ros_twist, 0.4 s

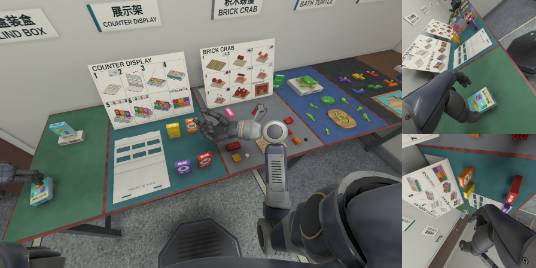R 456 -64 233, 43 82 37, 19 32 -93, 31, tips 15 15 124, 15 79 126, 6 43 74, -10 40 66, -22 39 60. L 359 550 95, 7 2 -100, -38 92 -1, 70, tips 14 -4 124, 24 -89 125, 7 -89 125, -10 -40 66, -21 -39 60. Base. Camera 105 -10 614, 59 -10 -80, -16 -99 0

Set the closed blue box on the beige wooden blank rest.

right_twist: {linear: {x: 0.000, y: 0.000, z: 0.000}, angular: {x: 0.00, y: 0.00, z: 0.00}}
right_gripper: {position: 0.032}
right_thumb: {thumb_x: 0.000, thumb_y: 0.000, thumb_z: 0.000}
right_index: {index_x: 0.000, index_y: 0.000, index_z: 0.000}
right_middle: {middle_x: 0.000, middle_y: 0.000, middle_z: 0.000}
right_ring: {ring_x: 0.000, ring_y: 0.000, ring_z: 0.000}
right_little: {little_x: 0.000, little_y: 0.000, little_z: 0.000}
left_twist: {linear: {x: 0.002, y: 0.000, z: 0.011}, angular: {x: 0.00, y: 0.00, z: 0.00}}
left_gripper: {position: 0.070}
left_thumb: {thumb_x: 0.000, thumb_y: 0.000, thumb_z: 0.000}
left_index: {index_x: 0.000, index_y: 0.000, index_z: 0.000}
left_middle: {middle_x: 0.000, middle_y: 0.000, middle_z: 0.000}
left_ring: {ring_x: 0.000, ring_y: 0.000, ring_z: 0.000}
left_little: {little_x: 0.000, little_y: 0.000, little_z: 0.000}
cmd_vel: {linear: {x: 0.000, y: 0.000}, angular: {z: 0.000}}
